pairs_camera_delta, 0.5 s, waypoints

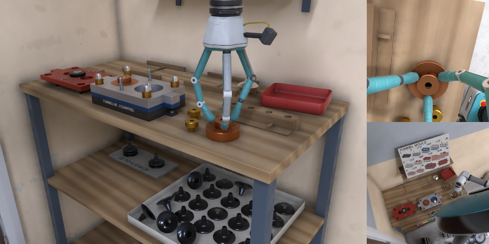R 81 -6 707, 3 92 39, -87 21 -44, 37, tips 0 -24 198, 21 13 199, -23 13 199. Base. Camera 311, -2 -92 -39

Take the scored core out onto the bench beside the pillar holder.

position x=-26 y=-47 z=+7 rotation rx=-0.1 ry=-5.8 rz=-2.4 grip=+12 thumb thumb_x=+0 thumb_y=-7 thumb_z=+1 index index_x=+5 index_y=+3 index_z=+1 middle middle_x=-4 middle_y=+2 middle_z=+1 | base forward=+0 left=+0 turn_left=+0.0
